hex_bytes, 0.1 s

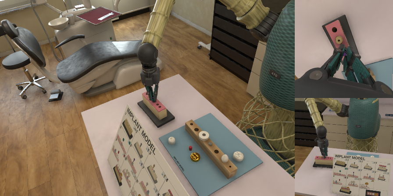R -52 672 772, 1 100 0, 99 0 -16, 9. Base. Camera 794, -8 66 74, 99 12 0

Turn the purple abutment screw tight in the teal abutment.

800800800800800800C8B800800800
